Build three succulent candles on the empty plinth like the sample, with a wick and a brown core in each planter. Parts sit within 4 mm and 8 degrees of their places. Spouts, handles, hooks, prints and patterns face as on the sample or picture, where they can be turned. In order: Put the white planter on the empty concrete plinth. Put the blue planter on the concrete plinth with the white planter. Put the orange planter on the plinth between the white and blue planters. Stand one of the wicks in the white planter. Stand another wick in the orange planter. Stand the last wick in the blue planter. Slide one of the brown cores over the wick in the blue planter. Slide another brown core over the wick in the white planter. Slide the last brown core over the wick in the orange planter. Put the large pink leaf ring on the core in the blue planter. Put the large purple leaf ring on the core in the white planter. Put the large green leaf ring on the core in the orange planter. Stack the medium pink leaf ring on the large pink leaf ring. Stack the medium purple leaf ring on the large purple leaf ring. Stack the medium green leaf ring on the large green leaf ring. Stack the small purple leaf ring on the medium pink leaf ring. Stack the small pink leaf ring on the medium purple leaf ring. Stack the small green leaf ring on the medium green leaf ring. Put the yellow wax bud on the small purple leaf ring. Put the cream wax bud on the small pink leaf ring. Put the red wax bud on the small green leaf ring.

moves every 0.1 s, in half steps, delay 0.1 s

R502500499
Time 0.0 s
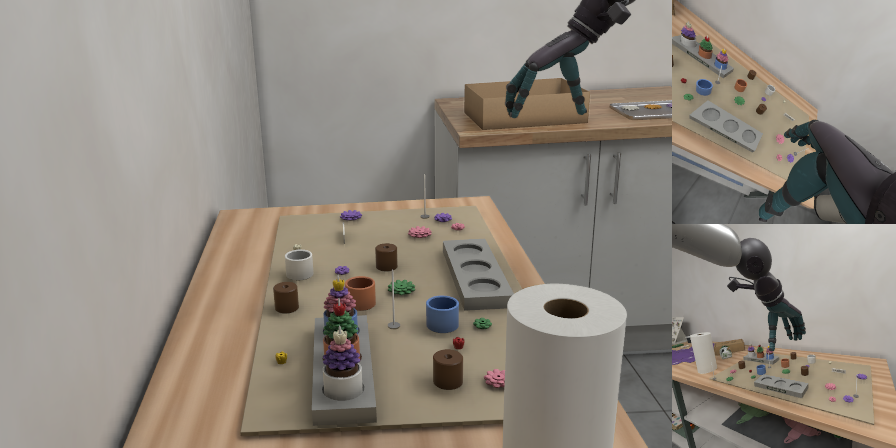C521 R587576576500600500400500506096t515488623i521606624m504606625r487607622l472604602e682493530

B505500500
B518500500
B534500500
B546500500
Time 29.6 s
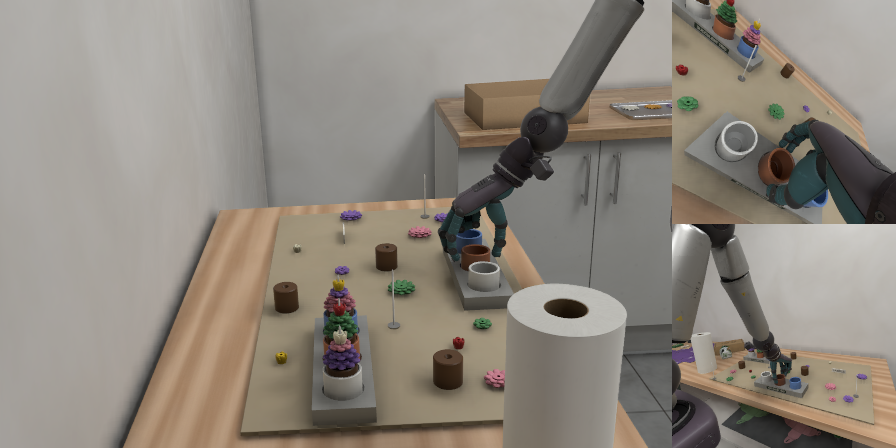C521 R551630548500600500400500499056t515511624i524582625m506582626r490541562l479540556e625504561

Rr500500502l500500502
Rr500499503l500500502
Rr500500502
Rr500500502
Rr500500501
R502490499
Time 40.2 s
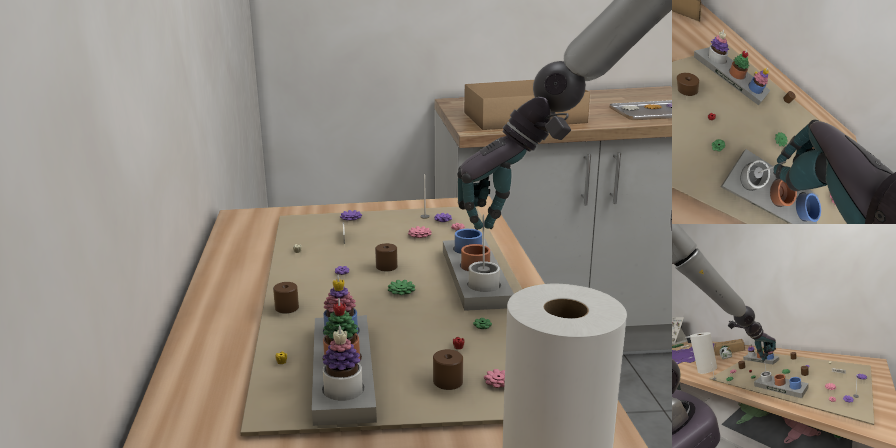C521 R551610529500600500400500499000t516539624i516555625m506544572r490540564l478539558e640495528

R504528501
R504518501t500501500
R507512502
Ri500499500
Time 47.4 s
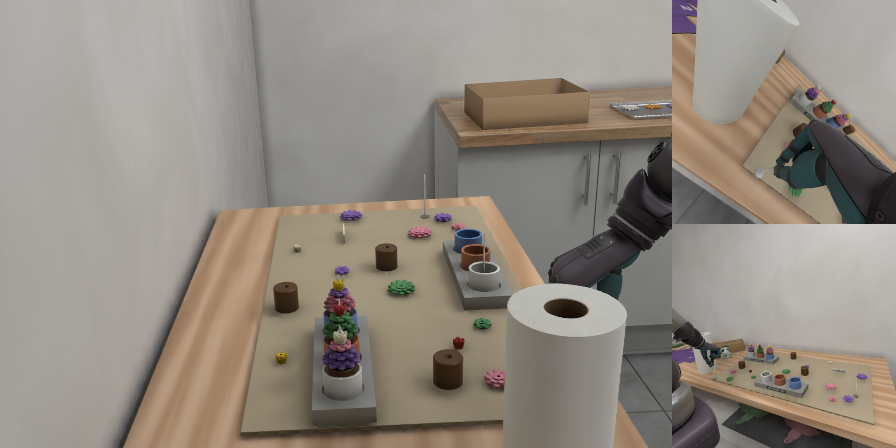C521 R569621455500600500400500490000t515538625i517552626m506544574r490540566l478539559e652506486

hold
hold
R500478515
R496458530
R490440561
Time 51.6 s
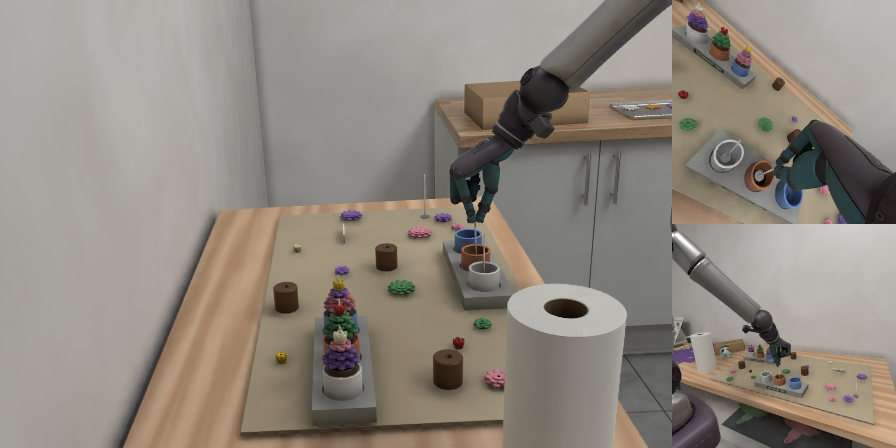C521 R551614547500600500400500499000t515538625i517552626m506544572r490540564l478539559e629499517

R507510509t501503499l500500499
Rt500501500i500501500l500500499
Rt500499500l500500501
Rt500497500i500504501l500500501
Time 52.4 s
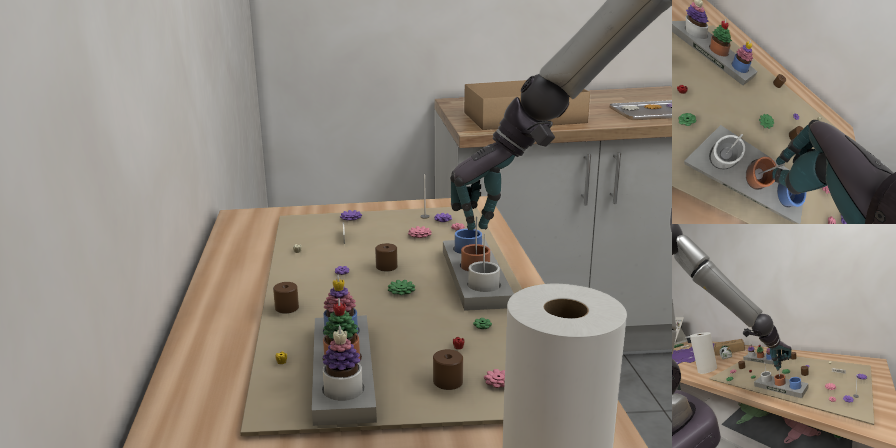C521 R551617548500600500400500499003t514532625i516557627m506544572r490540564l478539559e626500517

Ri500500499r500500501
hold
Rt500501500
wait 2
R502466501
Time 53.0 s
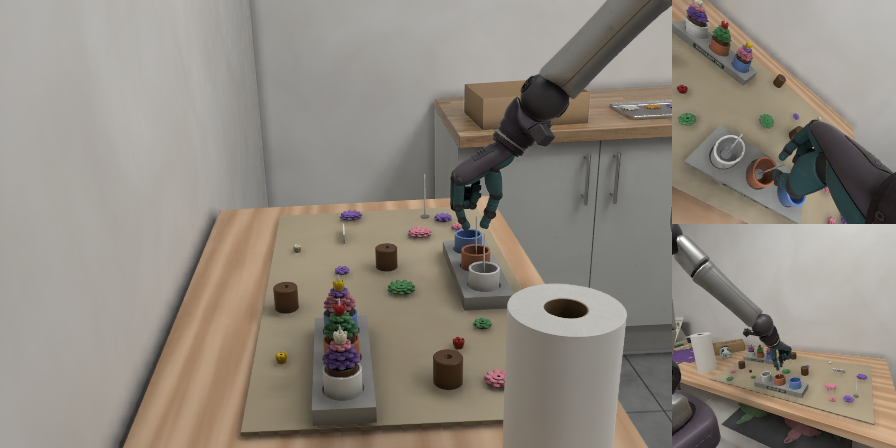C521 R551617548500600500400500499006t515531624i515562626m506544574r490540566l479539559e626500517

R503434503i500499500e558480507
R500414516t500501500
R500418535
R491444571
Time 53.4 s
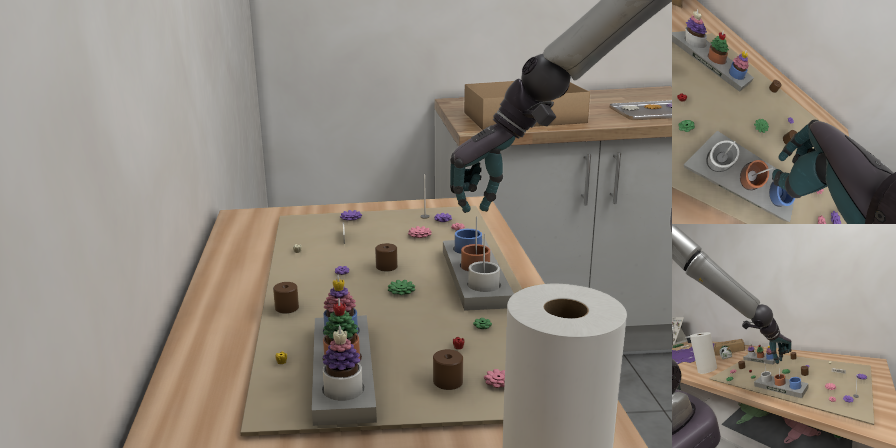C521 R551607549500600500400500499005t515532624i515561626m506544574r490540566l479539559e633497518

R485472604
R480494630
R477506641e391536526
R477510648e384544539
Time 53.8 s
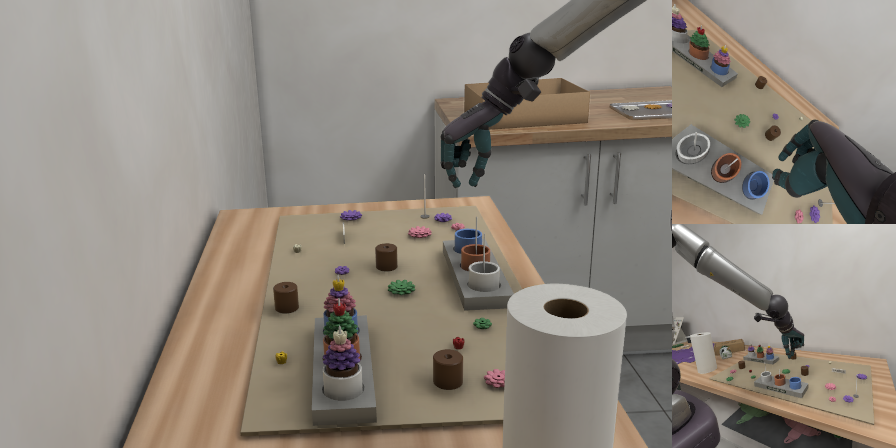C521 R548602565500600500400500499005t515532624i515561626m506544574r490540566l479539559e630498520

R477512648e388550552
R477514650e396554566
R479514649e406558578
R479514647e416560588
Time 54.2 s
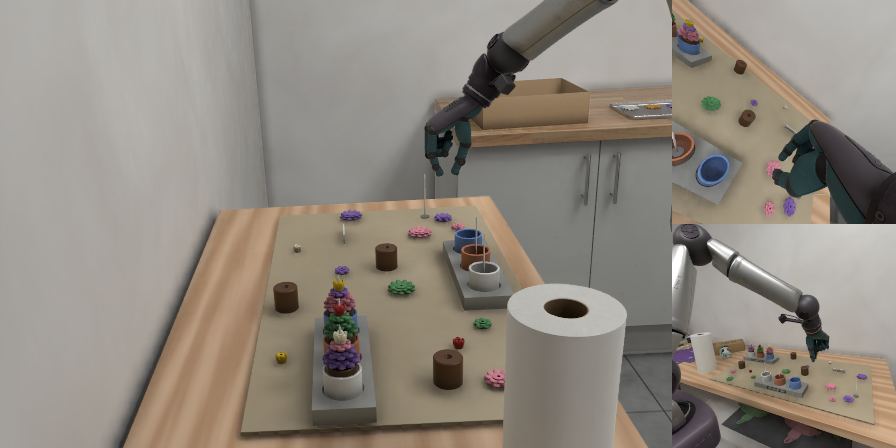C521 R544604589500600500400500499005t515532624i515561626m506544574r490540566l479539559e611506527

R479514647e424564594
R478520643e434568599
R479526634e444570599
R484532606e459562584
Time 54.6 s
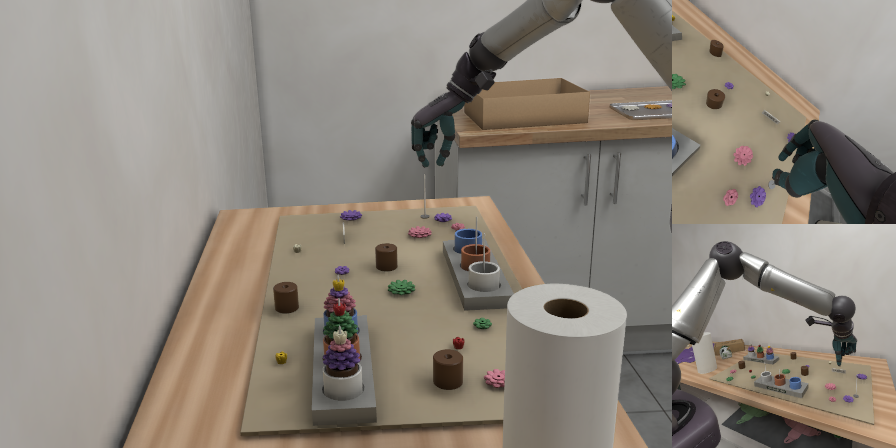C521 R540607613500600500400500499005t515532624i515561626m506544574r490540566l479539559e598516541

R492534575
R497526542
R500514521
hold
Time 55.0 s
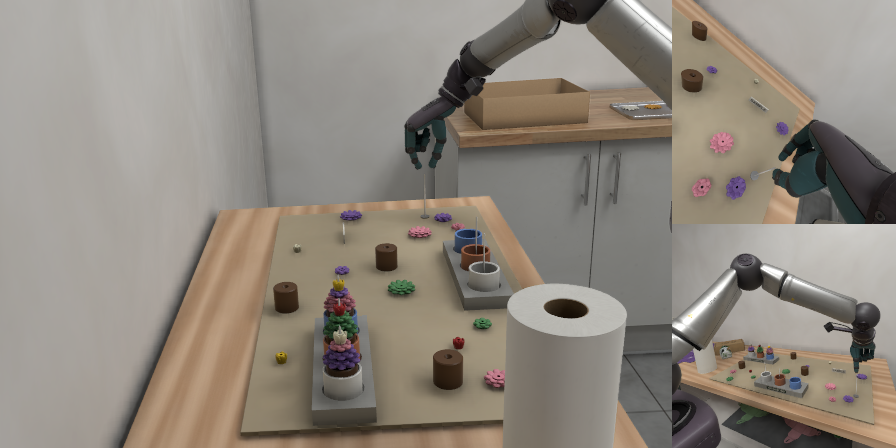C521 R538612625500600499400500499005t515532624i515561626m506544574r490540566l479539559e593525553

R501500502
hold
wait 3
R503498495
hold
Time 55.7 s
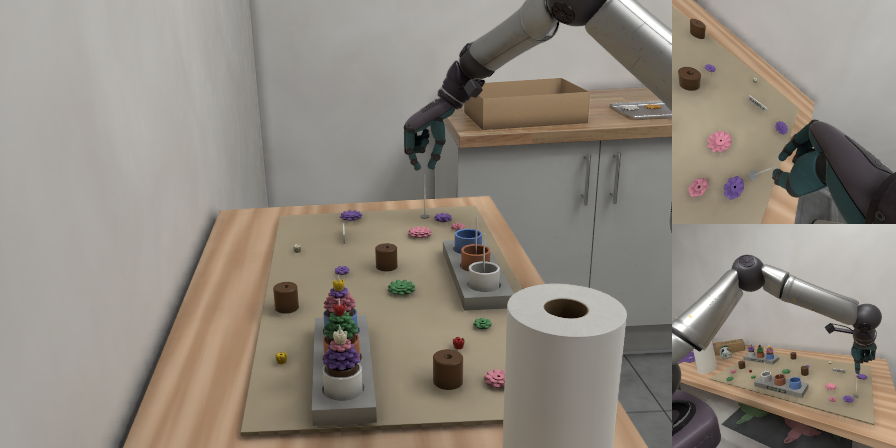C521 R538613626500600500400500499005t515532624i515561626m506544574r490540566l479539559e592525554

hold
hold
hold
R502518499
R502536499
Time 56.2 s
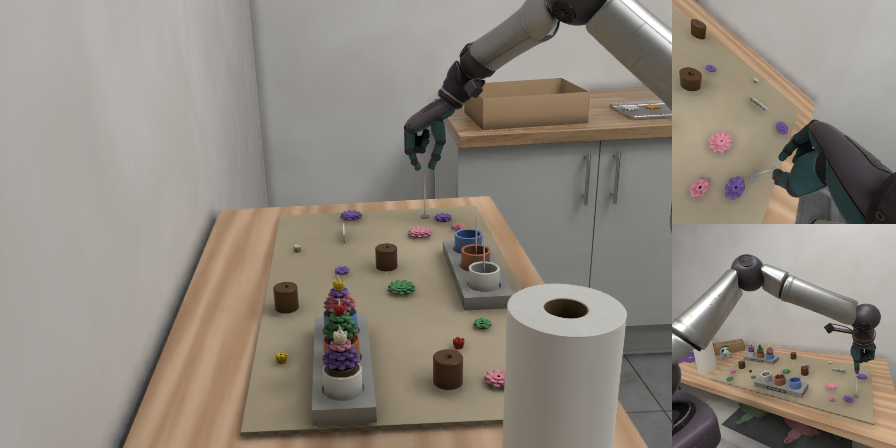C521 R538613625500600500400500499005t515532624i515561626m506544574r490540566l479539559e592525554

R502548499
R502546499
R501530498
R504516499
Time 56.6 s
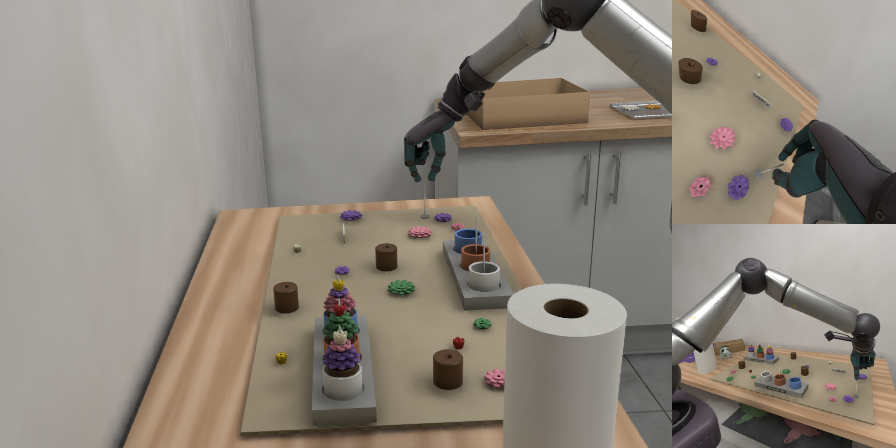C521 R538620626500600500400500499005t515532624i515561626m506544574r490540566l479539559e591527556

hold
Rt500504500i500496500
hold
Rt500502500i500498500
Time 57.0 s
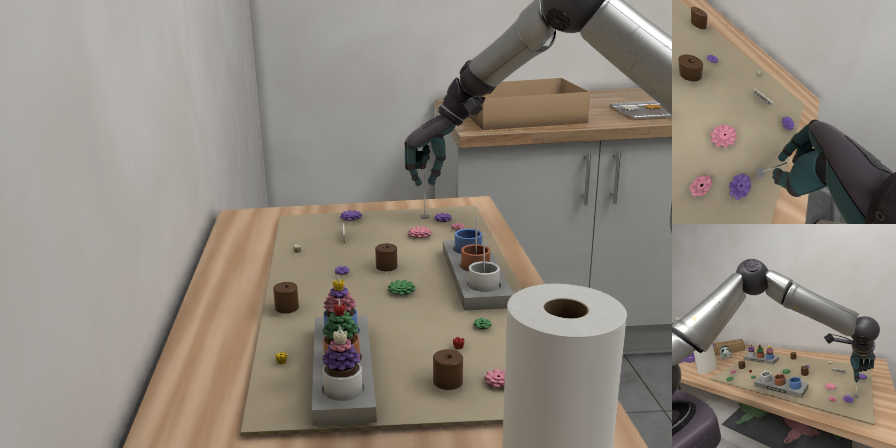C521 R538621626500600500400500499002t515534624i516559626m506544574r490540566l479539559e591528556

Rt500501500i500497499m500500499
Ri500499500m500499500
Ri500498500m500500499
Ri500499500r500500499
Rt500501500i500500499m500500501r500500501
Ri500501500m500500501
Rr500500501
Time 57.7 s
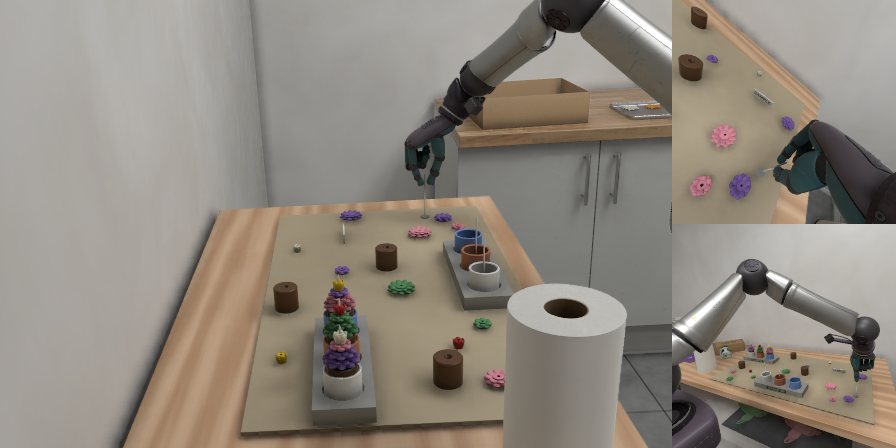C521 R538621625500600500400500499000t515536624i516555625m506544574r490540566l479539559e591528556

hold
hold
R500498500
R501498502
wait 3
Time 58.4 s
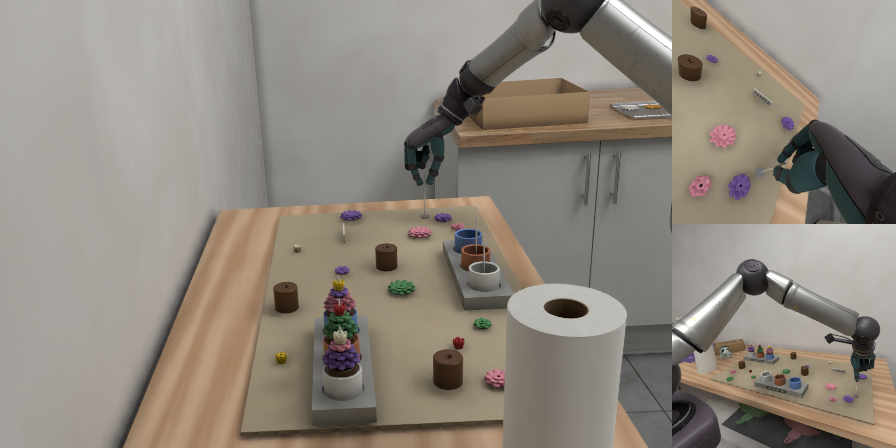C521 R538621626500600500400500499000t515537624i516557626m506544574r490540566l479539559e591528556

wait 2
Rt500505500i500495500
hold
Rt500505500i501494499
Rt501501500i501497499r500500499
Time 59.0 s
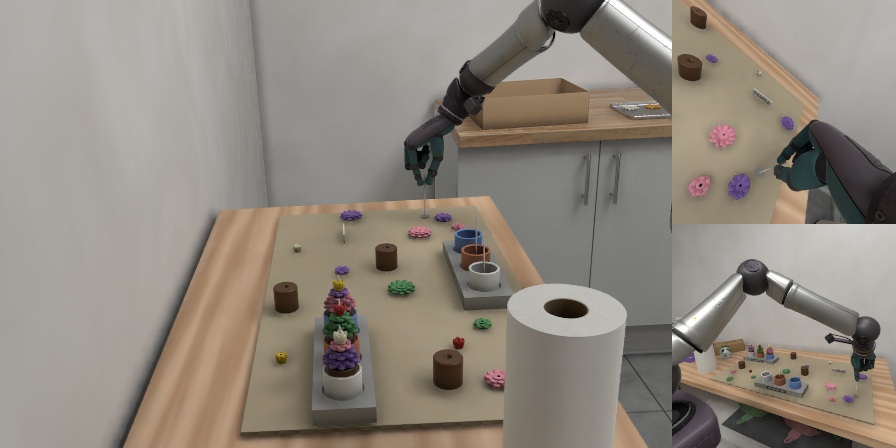C521 R538621626500600500400500499000t515539625i516555626m506544574r490540566l479539559e591528556

Rt501501499m500500499
Ri500498499r500501498l500500499
Rm500500498
hold
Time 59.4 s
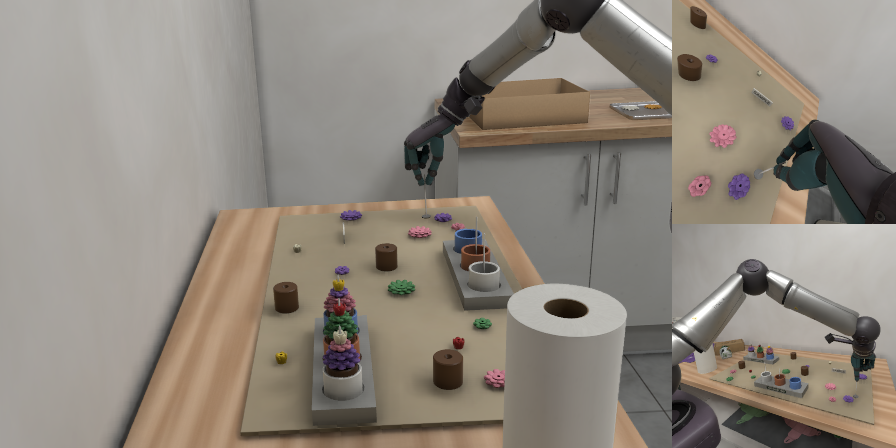C521 R538621626500600500400500499000t515539625i517554626m506544574r490540565l479539559e591528556

hold
R501472498e501494489
R504446491
R509428466
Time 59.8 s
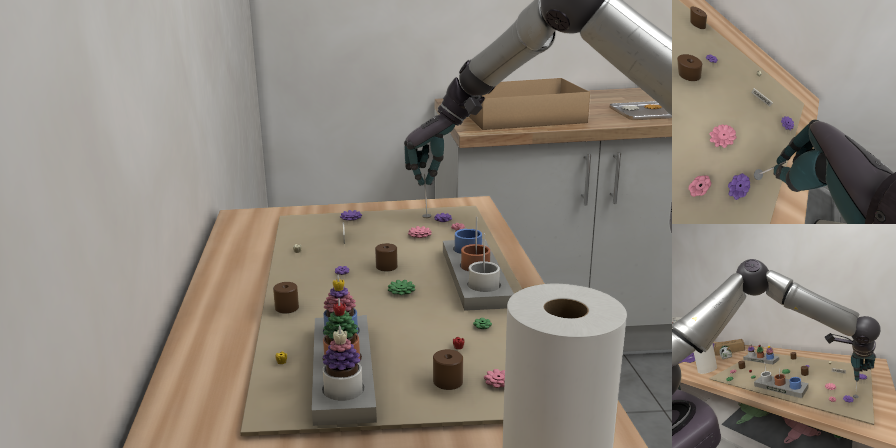C521 R538621626500600500400500499000t515539624i516554626m506544572r490541564l479539558e591528556

R515430436
R522440400e541434416
R528450376e554428402
R532458362e567428398
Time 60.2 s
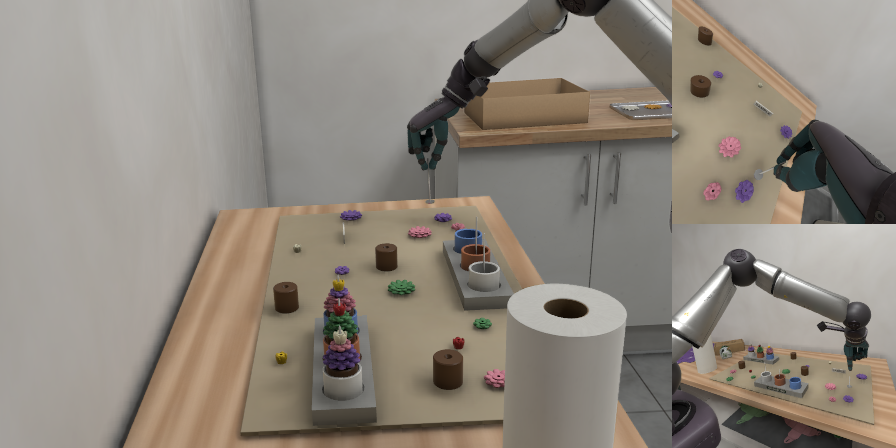C521 R540610618500600500400500499000t515539624i516554626m506544572r490541564l479539558e595520547

R534462355e580428401
R534464354e593432408
R534468354e602438418
R533484358
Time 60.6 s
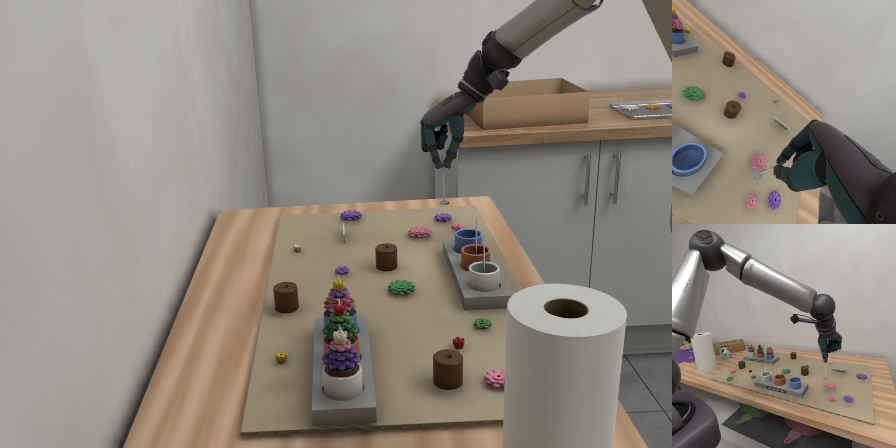C521 R544603595499600500400499499000t515539624i516554626m506544572r490541564l479539558e607508531

R533502364
R526520393
R518528424
R511526457
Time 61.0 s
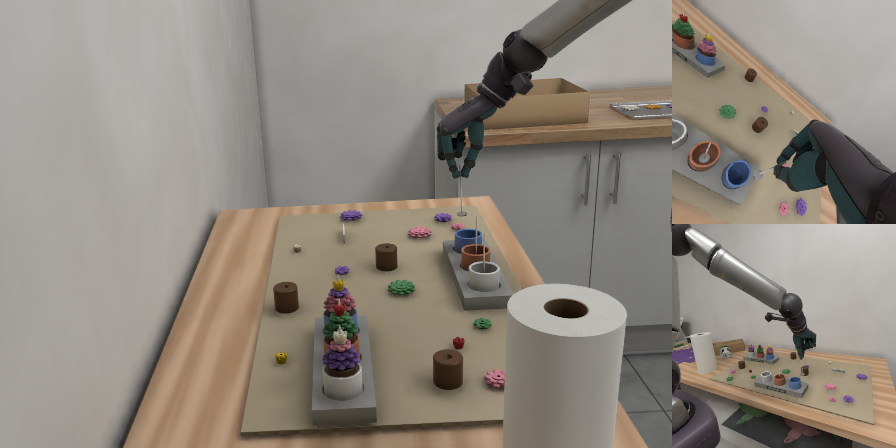C521 R549602573499600500400499499000t515539624i516554626m506544572r490541564l479539558e623500522

R506516478
hold
R503502497
hold
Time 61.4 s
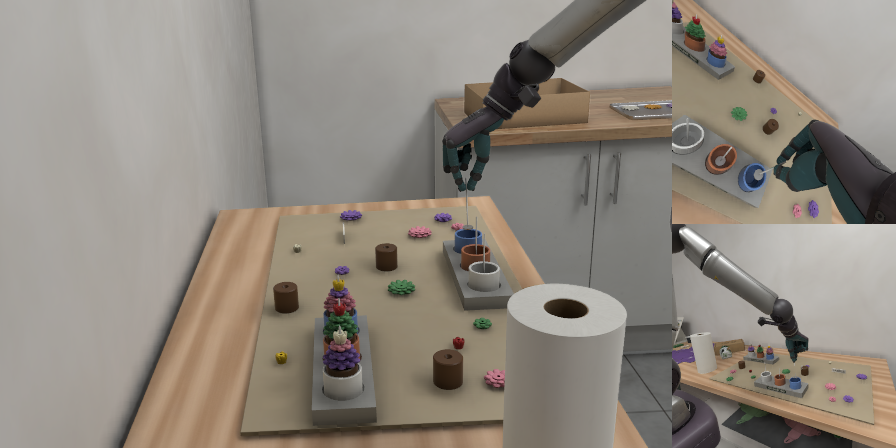C521 R550606567500600500400500499000t515539624i516554626m506544572r490541564l479539558e625499521

hold
hold
hold
hold
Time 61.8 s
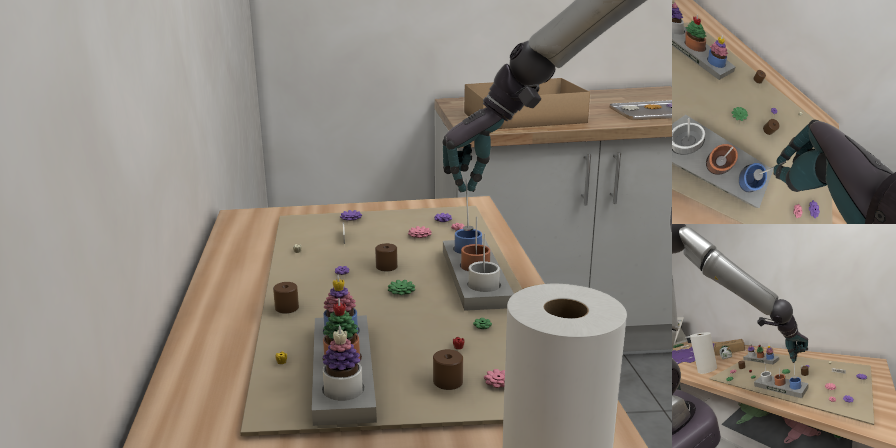C521 R550606567500600500400500499000t515539624i516554626m506544572r490541564l479539558e625499521

R503498503
hold
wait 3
R504518501
R504536499
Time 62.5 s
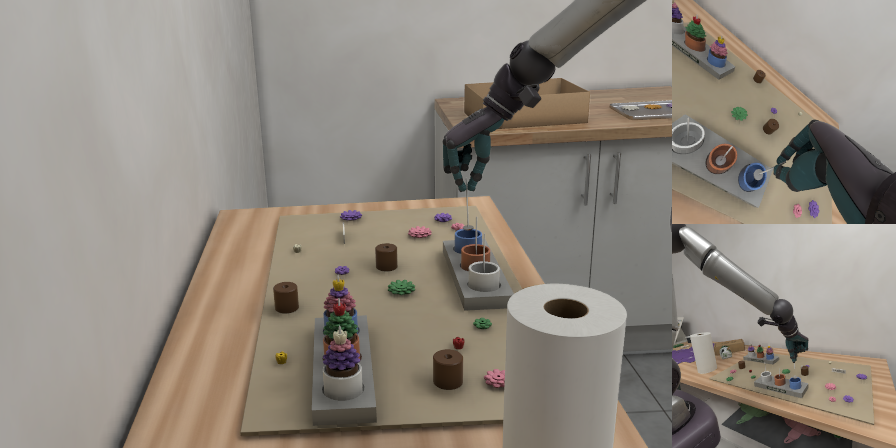C521 R550606567500600500400500499000t515539624i516554626m506544572r490541564l479539558e625499521

R504550499
R502550499e456520500
R502540501
R504528501
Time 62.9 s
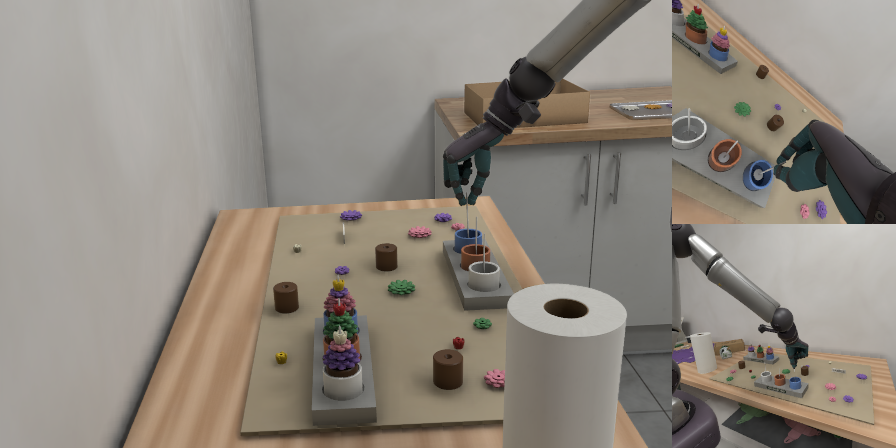C521 R551613567500600500400500499000t515539624i516554626m506544572r490541564l479539558e620501522

R507518502
R507512502i500499500
Rt500501500
Rt500499500i500501500
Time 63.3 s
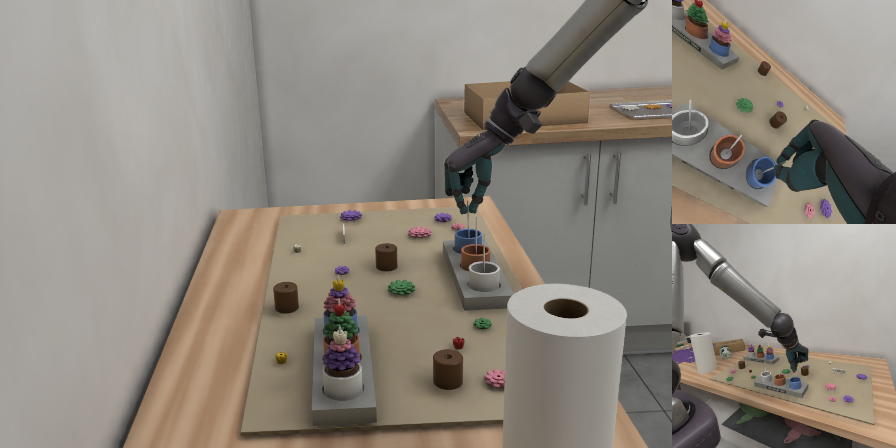C521 R551617567500600500400500499000t515539624i516554626m506544572r490541564l479539558e617503522

Rt500496500i500503500
Rt500494500i499505500
Rt500494500i499507500m500500501r500500501l500500501
hold
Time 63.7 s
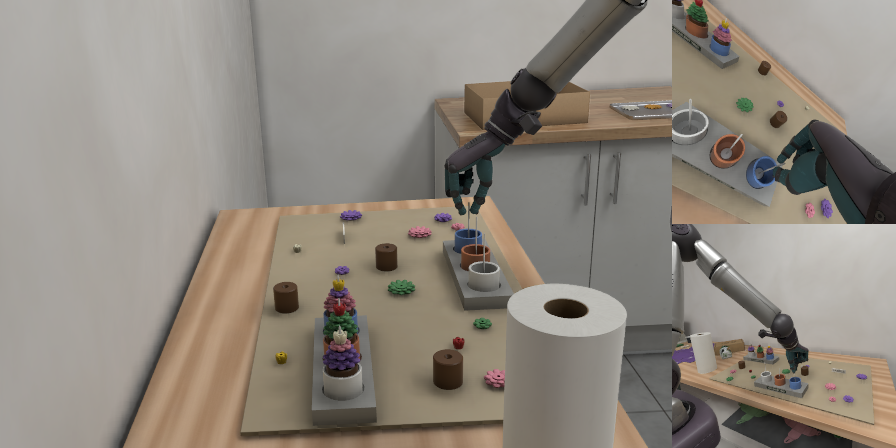C521 R551617567500600500400500499001t515534624i516557626m506544572r490541564l479539558e617503522

Rm500500501
Rm500500501
hold
hold
Rr500500501
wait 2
R502482501
R502464501
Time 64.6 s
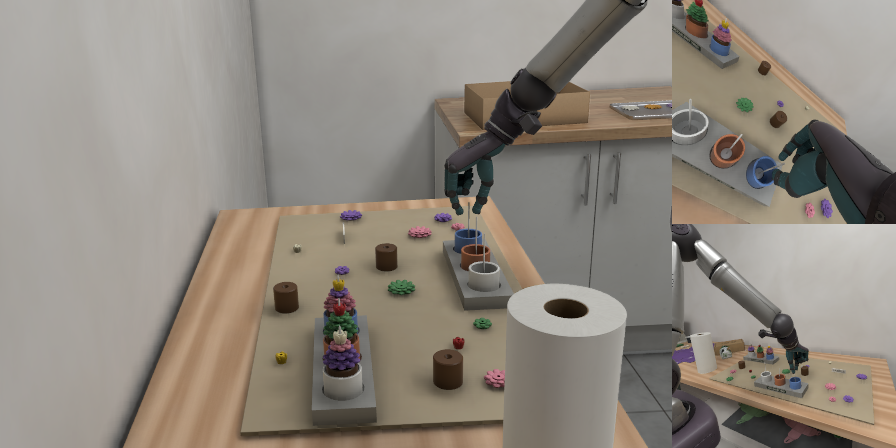C521 R551617567500600500400500499006t515532624i515561626m506544574r490541566l478539559e617503522

R502452501
R502452499
R502466501
hold
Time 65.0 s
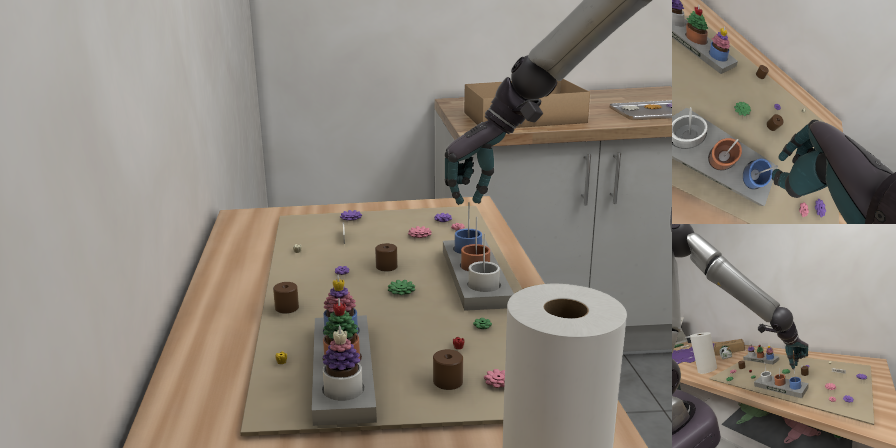C521 R551611567500600500400500499006t515531624i515561626m506544574r490541566l478539559e622501522

hold
hold
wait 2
Rt500496501i500507501m500500504
Rt499483502i499521502m499505522
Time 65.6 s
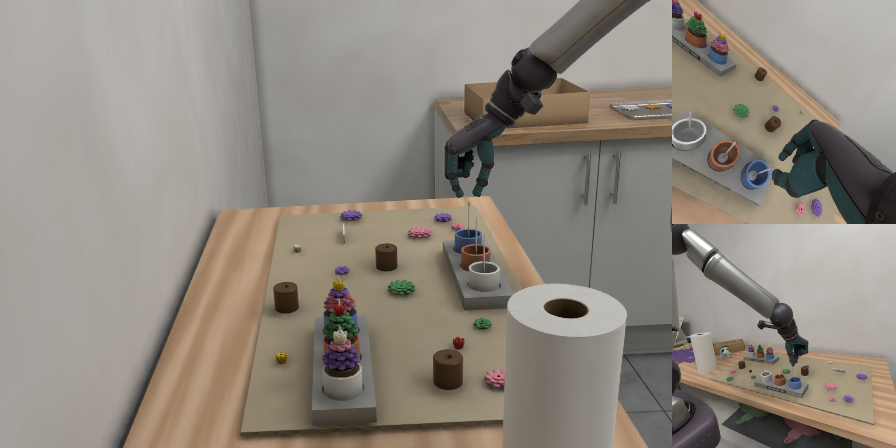C521 R551609567500600500400500499006t515531624i515561626m506544574r490541566l478539559e624500522

Rt500468501i504532501m498528543
Rt500464498i507534498m498548545
Rt501473497i507523497m499549527
Rt500485497i505512497m503537508
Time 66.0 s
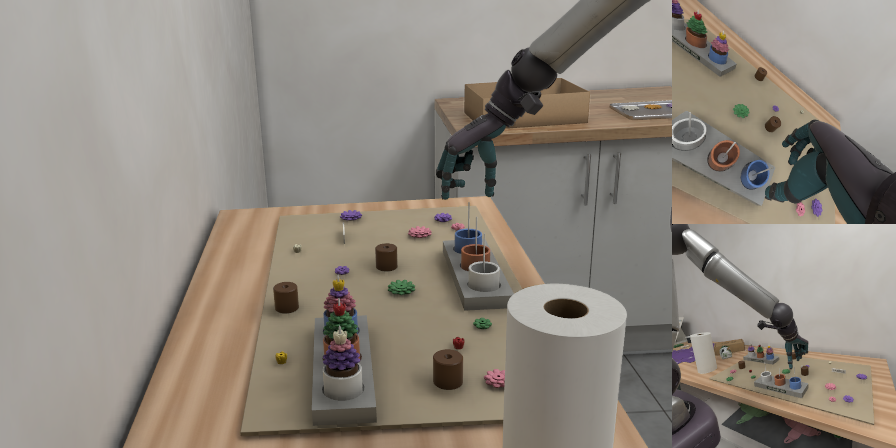C521 R551609567500600500400500499063t515503626i519594627m504568618r490541566l478539559e624500522

Rm502520500
hold
R498498499t500505501i501495500m500494499
R474490497t500511501i500489500m500489499
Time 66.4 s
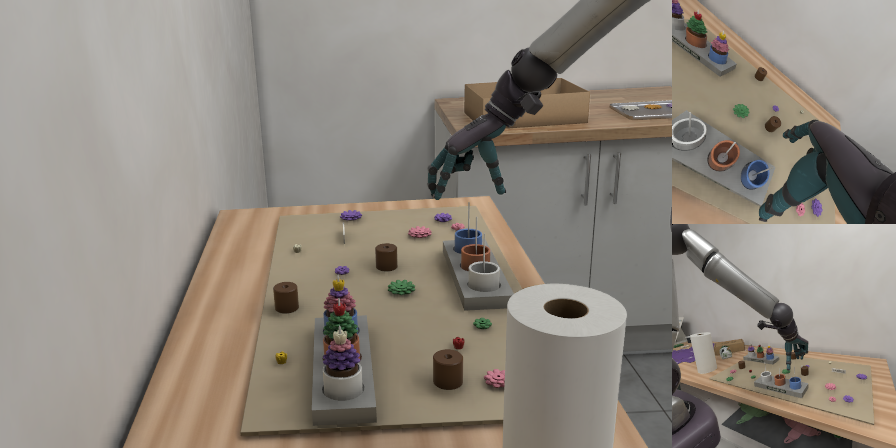C521 R551609567500600500400500499096t515488623i523603625m506606626r490541566l478539559e624500522

R442482493t500515501m500489500
R406484491t500513500i500495498m500488500e441532475
R382498487t500512500i501492499m500488500
R378532486t500511500i501488500m500488500
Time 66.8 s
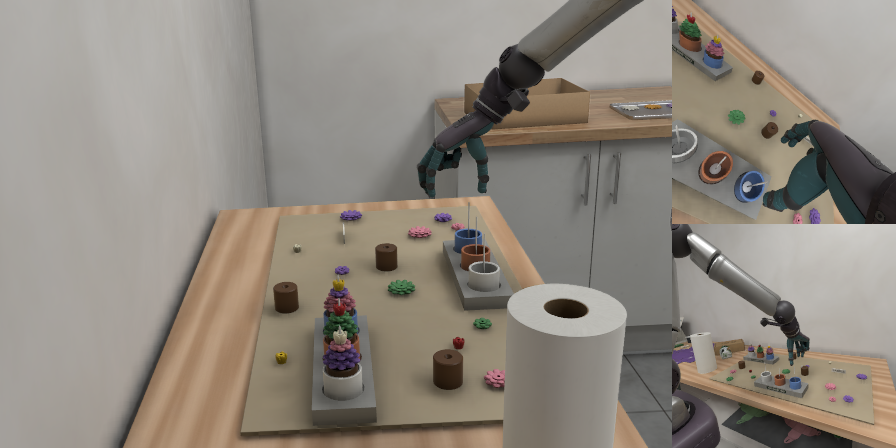C521 R544607567500600500400500499074t515503624i523592625m506592625r490541566l478539559e620502520

R386562486t500506500i500489500m500495500
R397586489500500500500t500504500i500495500m500495500
R410594492t500499500i499500500m500499500r500500499e404578504
R430582495t500501500i500501500e422568505
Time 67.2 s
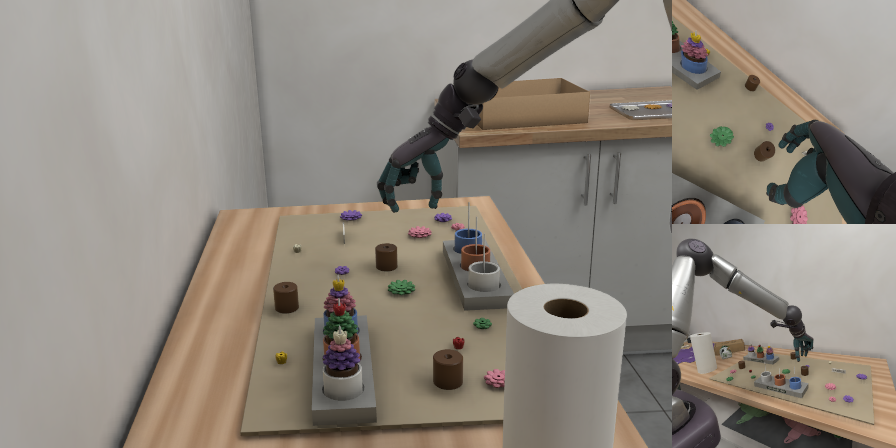C521 R524614564501600500400501499053t515512624i524580625m506582625r490541566l478539559e603512518

R451564495i500499500m500499500e445552505
R472538497t500501500e468534505
R485520500i500499500m501500500r500500501e482520503
R494508502t500502500m500499500r500499500
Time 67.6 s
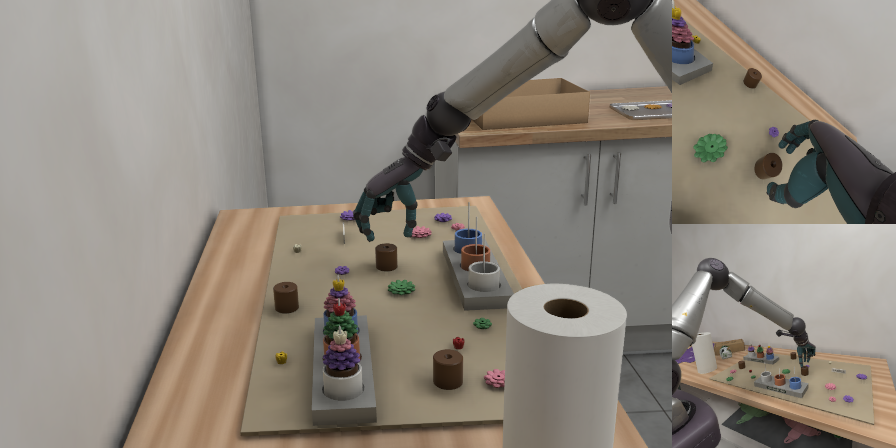C521 R514626563501600500400501499052t515513624i524580625m506580625r490541565l478539559e593522518

Rt500501500m501500500r500500501
Rt500501500i500499500m500499500r500500499
Rr499500500
hold
Rr500500501
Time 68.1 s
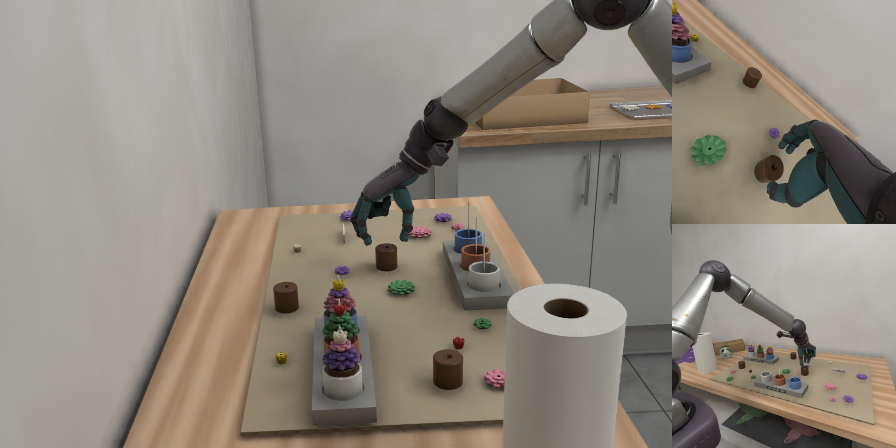C521 R513627563500600500400500499050t515514624i524579625m506579625r490540566l478539559e592523518

R502504501
R502516501
R502526501t500505500i500495500m500495500
R502528501
R502524499t500505500i500495500m500495500
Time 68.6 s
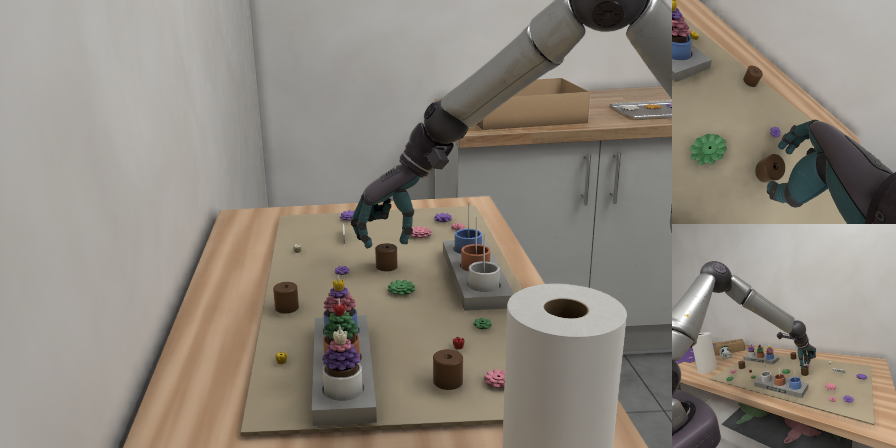C521 R513629563500600500400500499048t515515624i524578625m506578625r490540566l478539559e591524519

Rt500504500i500495500m500495500
Rt500504500i500495500m500495500
R502500501t500504500i500495500m500495500
Rt500499500i500501500m500495500
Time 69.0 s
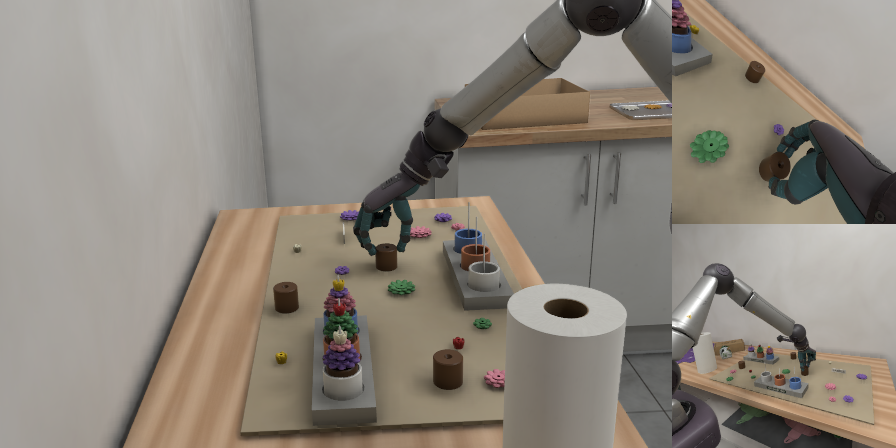C521 R513632563500600500400500499036t515520625i524571625m506571625r490540566l478539559e590525520

Rt500504499i500498499m500499499r500500499
Rt500509498i499496499m500498499r500500498l501500499
Rt501512498i499495499m500498499r500500497l501500497
Rt501508499i499496500r500500497
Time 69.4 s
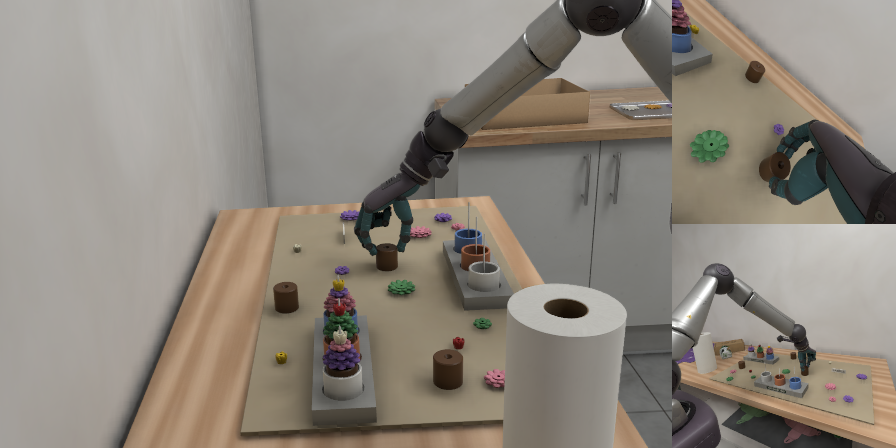C521 R513632563500600500400500499034t515521624i524570625m506570625r490540565l479539559e590525520

Rt501509499m500496499r500500497l501500497
Ri500495499r500500497
Rr500500497l500500498
Rr500500497l500500498
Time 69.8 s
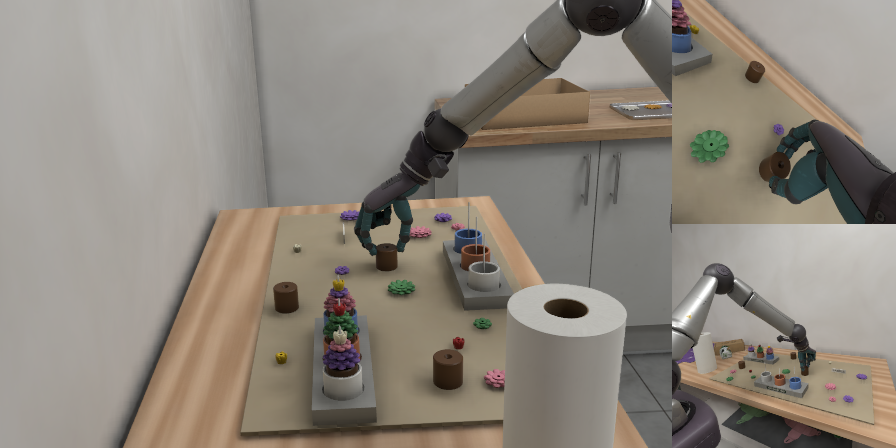C521 R513632563500600500400500499033t515521624i524570625m506570625r490540561l479540555e590525520

Rt501510498l500500498
R502496501i499495499r500501497l500501498
R509476502m500495498l500501498
R519454503t501510498
R543428505t501511498i499494499r499501499l500501499
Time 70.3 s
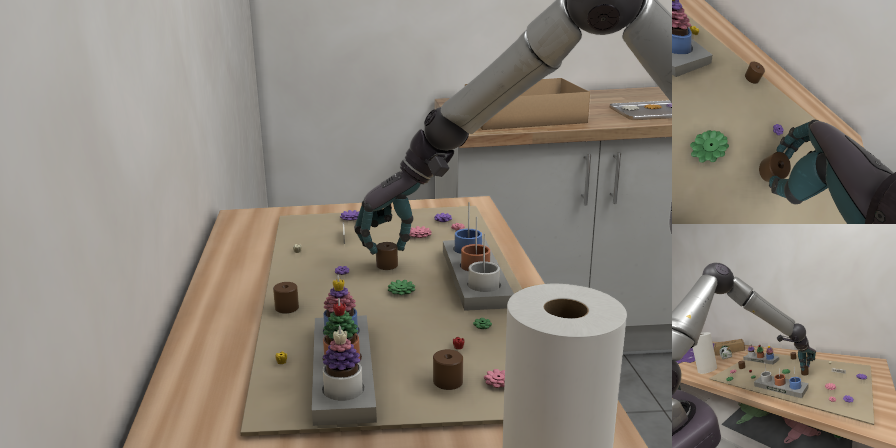C521 R514631563500600500400500499033t515522624i524570625m506570625r490541557l479541552e590524520

R568412506e567436488
R585404507r500501499l500501499e582428490
R594402511t501512498r500501499e593426493
R598404510e603428496
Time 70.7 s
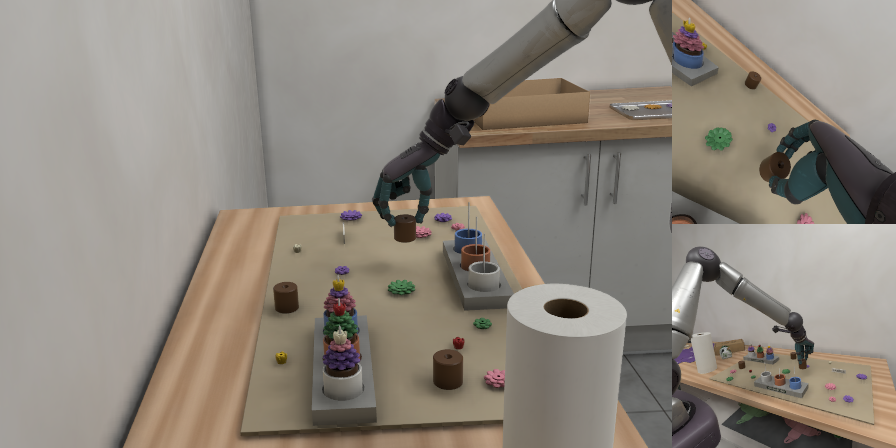C521 R524617564500600500400500499033t515522624i524570625m506570625r490542556l478542551e600515518

R601406511r500501499e610432500
R605422512e612440506
R607442512e608448514
R592472510e583462516
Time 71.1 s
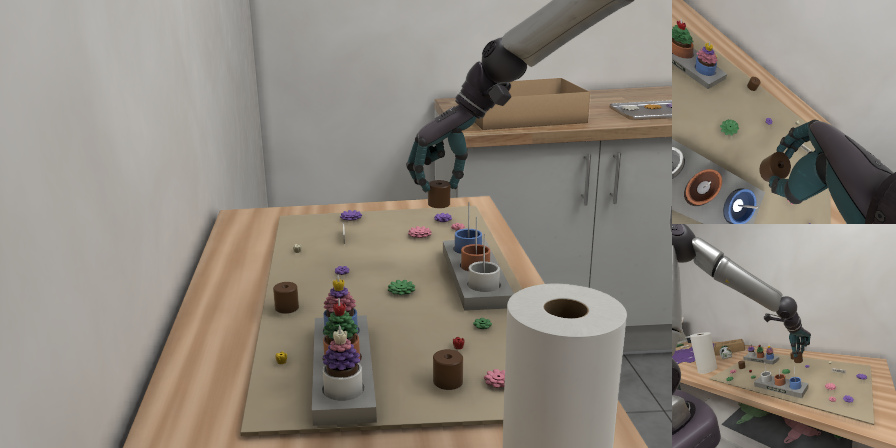C521 R540603566500600500400500499033t515522624i524570625m506570625r490543556l478542551e618503518

R569494508e554478514
R541506505e525490510
R524508504500500500500e512496505
hold
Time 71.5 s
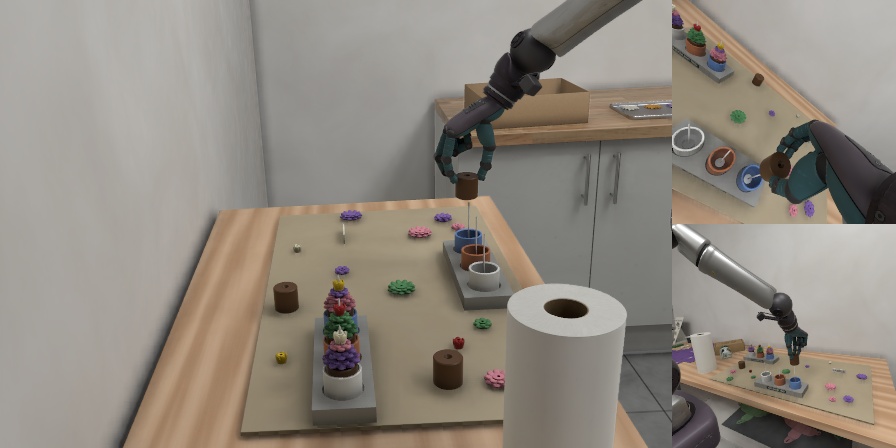C521 R551601567500600500400500499033t515522624i524570625m506570625r490543556l478542551e629498520

hold
hold
hold
R502510499
R502520499
